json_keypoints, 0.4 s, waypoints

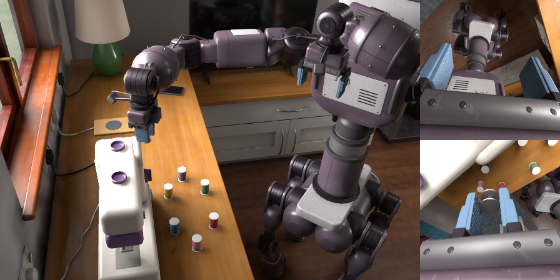R 703 -422 1104, -1 1 -100, -95 -31 0, 26. L 458 -23 1291, 0 0 -100, 0 -100 0, 94. Camera 1428 268 1862, -66 -43 -62, -56 83 2
{"right": {"points": [703.3, -422.9, 1224.3, 724.6, -414.6, 1104.2, 680.4, -429.0, 1104.4]}, "left": {"points": [458.0, -22.5, 1411.0, 458.1, -79.5, 1291.0, 458.1, 34.5, 1291.0]}}

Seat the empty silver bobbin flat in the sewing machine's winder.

{"right": {"points": [745.7, -510.9, 1245.7, 764.8, -503.9, 1125.6, 725.4, -516.8, 1125.8]}, "left": {"points": [458.6, -22.6, 1410.5, 458.7, -79.6, 1290.5, 458.6, 34.4, 1290.5]}}
